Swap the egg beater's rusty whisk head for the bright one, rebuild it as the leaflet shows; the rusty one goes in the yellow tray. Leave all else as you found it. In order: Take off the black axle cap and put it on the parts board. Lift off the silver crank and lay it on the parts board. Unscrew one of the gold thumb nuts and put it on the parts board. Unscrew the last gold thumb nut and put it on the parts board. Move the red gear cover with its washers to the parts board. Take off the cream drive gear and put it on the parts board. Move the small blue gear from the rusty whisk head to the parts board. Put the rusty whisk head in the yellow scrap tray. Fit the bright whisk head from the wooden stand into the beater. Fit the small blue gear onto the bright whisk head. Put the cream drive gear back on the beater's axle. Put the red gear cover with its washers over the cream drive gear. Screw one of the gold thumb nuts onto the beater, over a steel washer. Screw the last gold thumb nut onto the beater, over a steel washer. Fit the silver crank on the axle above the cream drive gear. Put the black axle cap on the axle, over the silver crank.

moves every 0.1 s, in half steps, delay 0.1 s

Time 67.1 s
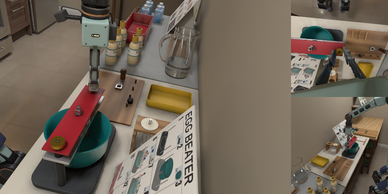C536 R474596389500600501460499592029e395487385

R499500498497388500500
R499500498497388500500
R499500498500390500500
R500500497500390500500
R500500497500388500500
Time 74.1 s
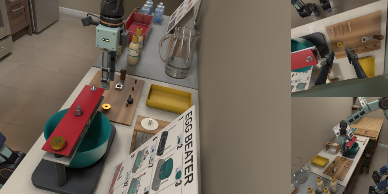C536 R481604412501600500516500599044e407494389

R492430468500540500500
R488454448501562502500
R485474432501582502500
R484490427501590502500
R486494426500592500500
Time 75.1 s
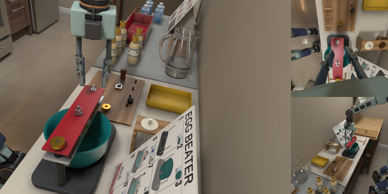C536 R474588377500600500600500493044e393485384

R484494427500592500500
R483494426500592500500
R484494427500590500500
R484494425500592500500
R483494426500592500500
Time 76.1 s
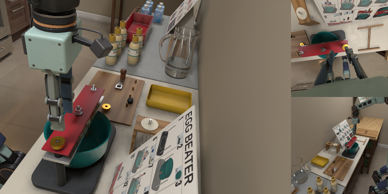C536 R466586340500600500489500401044e393486380

R494522471498536501500e511506491
R498520488497516500500
hold
R500502500
hold
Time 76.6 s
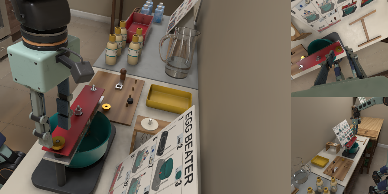C536 R465590334500600500464500407044e396487378

hold
R501506502500502500500
R500516503500506500500
R501526504500508500500
R501530504500508500500
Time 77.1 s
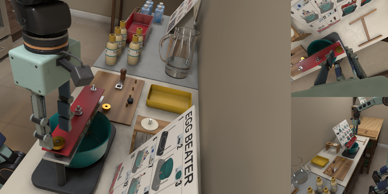C536 R465593335500600500461500408044e397488378

R501528502
R500520500
R500510500
hold
R500500500
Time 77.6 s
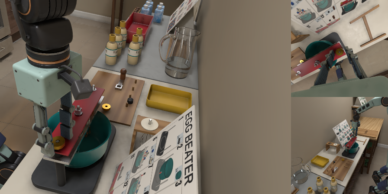C536 R465597335500600500459500409044e399489378

R500500500500500500460
R500500500500500500460
R500500500500500500460
R500500500500500500465
hold
hold
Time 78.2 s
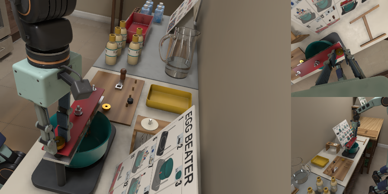C536 R465597335500600500459500409028e399489378

R500500500500492500500
R500500500500456500500
R500500500500414500500
R500500500500394500500
R500500500500392500500
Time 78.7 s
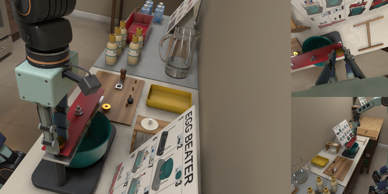C536 R465597335500600500491500400028e398489377

R500500500500392500500
R500500500500390500500
R500500500498392501500
R500500500498390501500
R500500500501392502500
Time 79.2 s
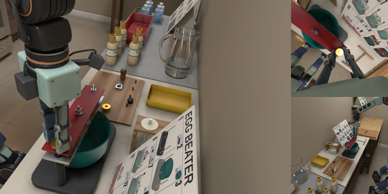C536 R465597335500600499585499448028e395488371

R498500501501392502500
R498500501500390503500
R498500501498392501500
R498500501501392502500
R498500501501392502500
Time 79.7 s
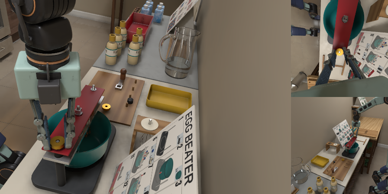C536 R465597335501600500593500536027e393487368

R498500501500392503500
R498500501498390501500
R497500500498392501500
R497500500500392500500
R497500500498392501500
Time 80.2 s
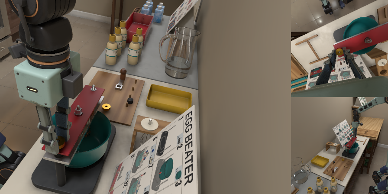C536 R466597335500600500509500600027e391488362

R497500500498390501500
R497500500498392501500e491502476
R497500500498392501500
R497500500500392500500
R499500498500392500500
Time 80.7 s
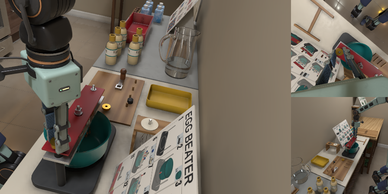C536 R465597335500600500420500560027e389488357

R499500498498390501500
R499500498498392501500
R499500498498392501500
R499500498500390503500
R499500498500392503500
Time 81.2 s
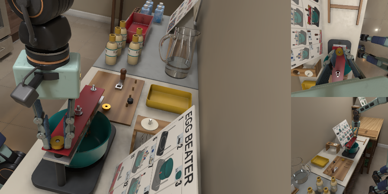C536 R465597335501600500404501473027e388489353

R499500498498390501500
R499500498498392501500
R499500498498398501500e488514458
R499500498498438501500
R499500498500476500500
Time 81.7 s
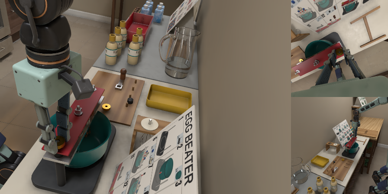C536 R465597335500600500476500403027e385492344

hold
hold
R499500498500502500514
hold
hold
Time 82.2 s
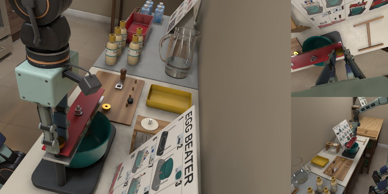C536 R465597335500600500481500402027e385492343

hold
R501500502500508500500
R501500502500546500500
R500500500500588500500
R500500500500608500500
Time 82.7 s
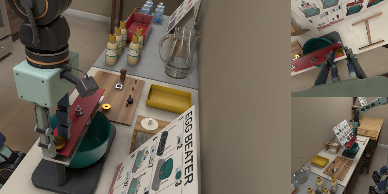C536 R465597335500600500458500409041e386491346

R500500500500612500500
R501500502500614500500
R501498502499614498500
R500498500499610498500
R497500500500610500500
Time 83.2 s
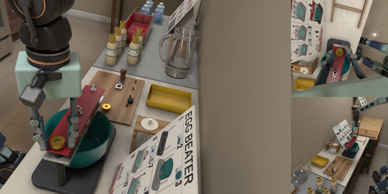C536 R465597335500600500402500481041e388489352

R500500500500610500500
R501500502500612500500
R500500500500614500500
R500500500502612499500
R500500500500612500500
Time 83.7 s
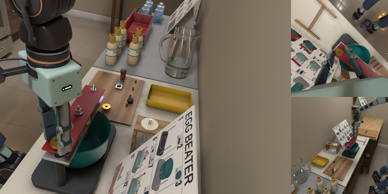C536 R465597335500600500434500575041e390488358

R500500500500612500500
R501500502499612498500
R500498500499612498500
R500498500500610500500
R500500500502612499500
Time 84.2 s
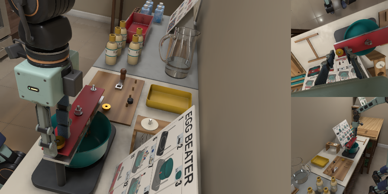C536 R465597335500600500542500591041e392487364

R500502500502612499500e505502509
R500500500500610500500
R500500500500610500500
R501500502500612500500
R500500500500612500500
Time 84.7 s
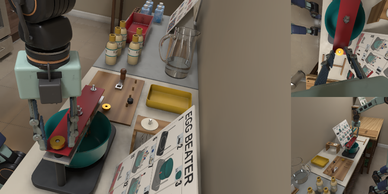C536 R465597335500600500598500520041e393487367

R500500500502612499500
R500500500502612499500
R499500498500610500500
R500500500500610500500
R500500500500612500500
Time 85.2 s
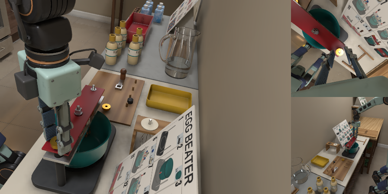C536 R465597335500600500566500425041e396488371

R500500500500612500500
R501500502500606500500
R500500500500582500500
R500500500500556500500
R500500500500542500500
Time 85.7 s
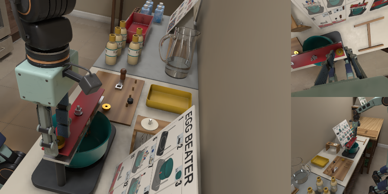C536 R465597335500600500477500403041e398489376

R498502501500540500500e512506524
R497502500500540500500e530516555
R501498502500530500500e535520562
R504496502498514501500
hold
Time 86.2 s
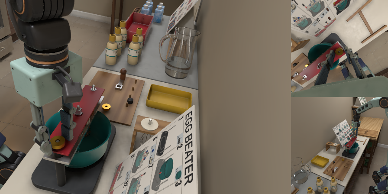C536 R465597335500600500443501418041e403491386

R499502498500500500500
hold
R500500500
R500500500500500500460
hold
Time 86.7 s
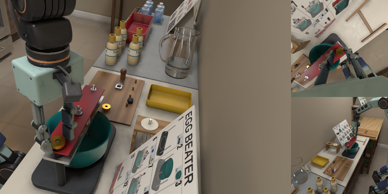C536 R465597335500600500442500419041e404492387

R500500500
hold
hold
hold
R501500502500474500500
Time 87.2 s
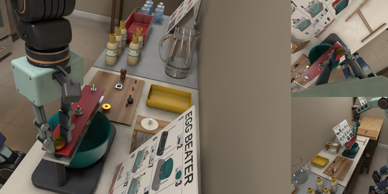C536 R465597335500600500442500419029e404492387

R500500500500430500500
R500500500500398500500
R501500502500390500500
R501500502500390500500
R501500502500386500500
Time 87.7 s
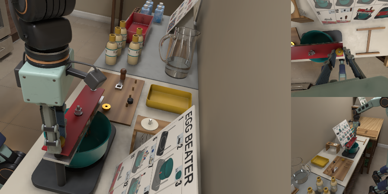C536 R465597335500600500514500401029e401490382

R501500502500388500500
R501500502500388500500
R501500502500390500500
R500500503500388500500
R500500503500388500500
